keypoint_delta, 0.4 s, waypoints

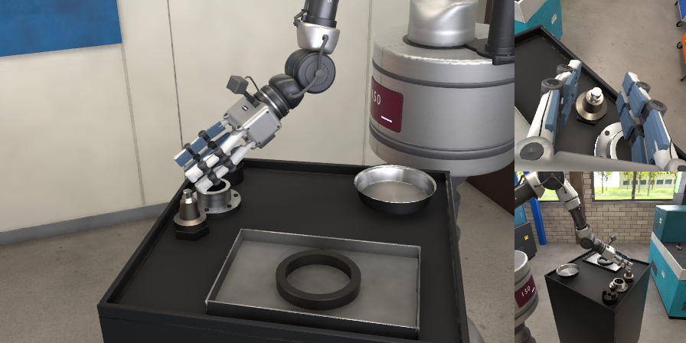R -121 464 947, -78 54 -33, -39 0 92, 54. Camera 1587, -2 45 89, 100 4 0

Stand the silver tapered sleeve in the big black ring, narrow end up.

R484524493484500537515500463
